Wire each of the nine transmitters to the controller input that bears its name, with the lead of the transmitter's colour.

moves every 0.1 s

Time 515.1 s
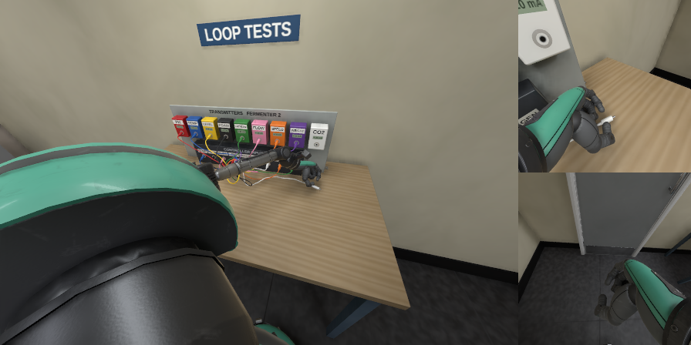C540 R643597206512589543579517442011t518529607i518565608m507544574r490540566l478539559e578539124 L553633385536586463429499429011t518472606i518434608m506457574r490460566l478461559e457575332 E552537

hold
hold
hold
hold
L501500501500497500500i500501499
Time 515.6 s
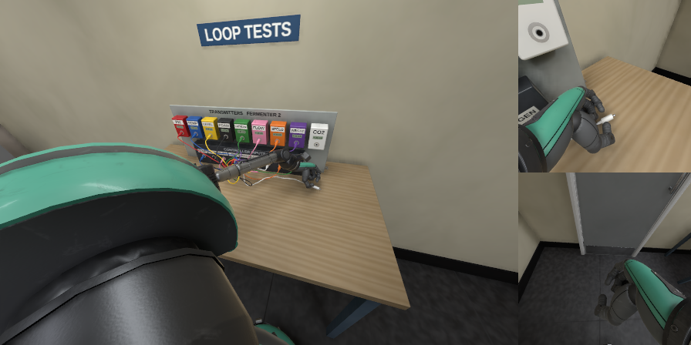C540 R643597206512589543579517442011t518529607i518565608m507544574r490540566l478539559e578539124 L554634385536586464430500429011t518472606i518434608m506457574r490460566l478461559e457575332 E552537

L503501501500494500500t500499500i500501500
L503502501500493500500
L503503501500493500500
L503505501500493500500
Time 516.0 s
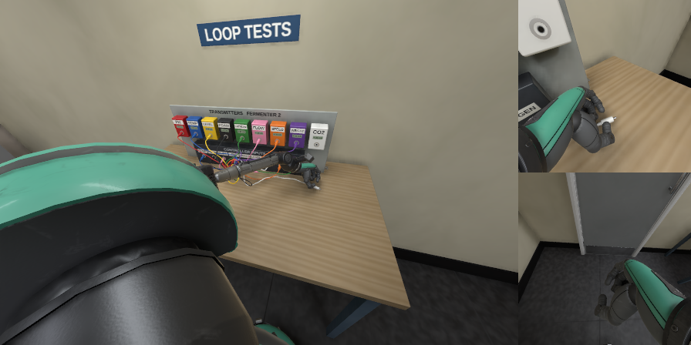C540 R643597206512589543579517442011t518529607i518565608m507544574r490540566l478539559e578539124 L555635386539586467436500423010t518471606i518435608m506457574r490460566l478461559e456575331 E552537

L503506500500494500500
L502508500500496500500
L501511500
L500511500
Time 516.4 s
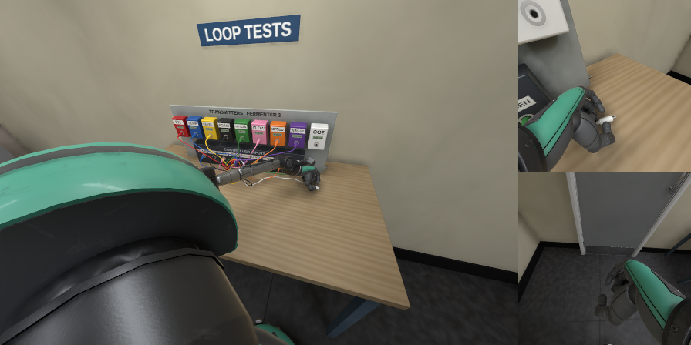C540 R643597206512589543579517442011t518529607i518565608m507544574r490540566l478539559e578539124 L556639386541586470441500419010t518471606i518435608m506457574r490460566l478461559e457577331 E552537

L500510500
L499507500
L500505500
hold
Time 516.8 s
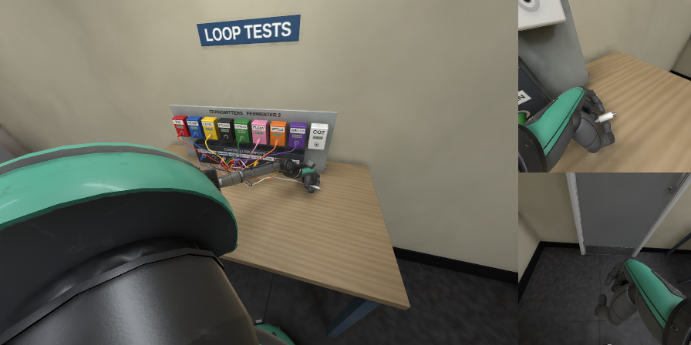C540 R643597206512589543579517442011t518529607i518565608m507544574r490540566l478539559e578539124 L556641386541586470441500419010t518471606i518435608m506457574r490460566l478461559e458578330 E552537

hold
Lt499500500
Lt499496500i500505500
hold
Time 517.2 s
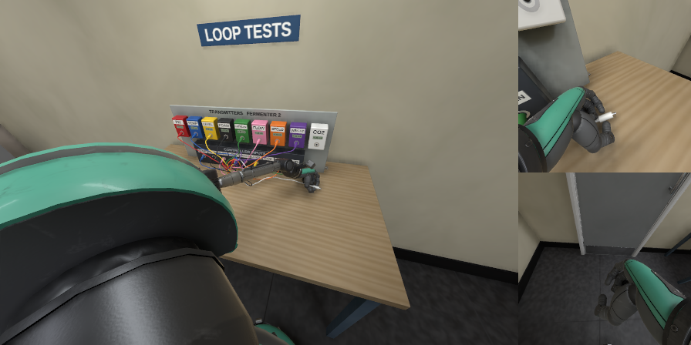C540 R643597206512589543579517442011t518529607i518565608m507544574r490540566l478539559e578539125 L556641386541586470441500419007t518469606i518438608m506457574r490460566l478461559e458578330 E552537

Li500505500
Lt500497500i501505500
Li501505500
Lt499500500i500501500
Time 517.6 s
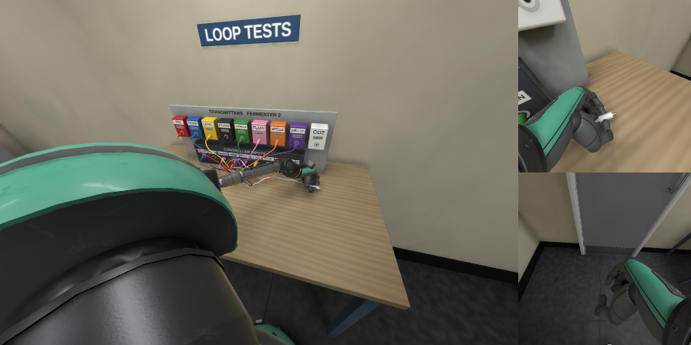C540 R643597206512589543579517442011t518529607i518565608m507544574r490540566l478539559e578539125 L556641386541586470441500419002t518467606i519442608m506457574r490460566l478461559e459578330 E552537

Lt500495497i501506496m500500498r500500498l501500499
Lt501487493i502513492m500500497r500500497l501500497
Lt502483491i504517490m500500497r500500497
Lt501485493i501514492m500500497r500500497l501500497
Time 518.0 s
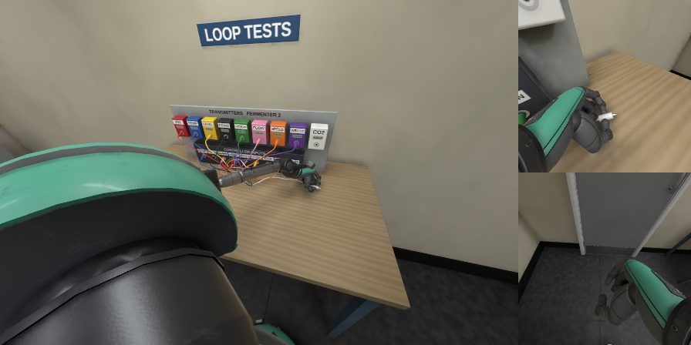C540 R643597206512589543579517442011t518529607i518565608m507544574r490540566l478539559e578539125 L556642386541586470441500419000t518465605i520444607m507457571r490460563l479461557e458578330 E552537

Lt502484492i500515491m500500497r500500497
Lm500500497r500500497l500500498
Lt502484491m500500497r500500497l500500498
Lm500500497r500500497l500500498
hold
